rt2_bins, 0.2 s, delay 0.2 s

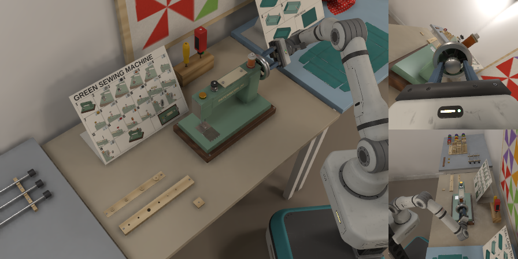R 327 -495 976, 81 58 0, 32 -46 83, 48. Base. Camera 722 653 2079, -6 -61 -79, -100 10 0

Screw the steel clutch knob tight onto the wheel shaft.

0 128 128 128 56 78 137 144 128 128 128
